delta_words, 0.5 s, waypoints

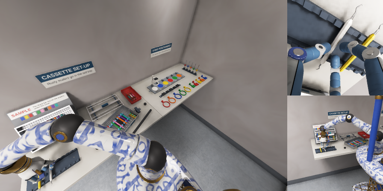R -553 693 84, 0 100 0, -79 0 -62, 18, tips 0 -17 146, 15 9 147, -15 8 146. Base. Camera 733, 0 71 71, 100 0 0

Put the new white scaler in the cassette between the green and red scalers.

R down 13 tipaway 1 open 1t500500500i500500500m500500500 B500500500
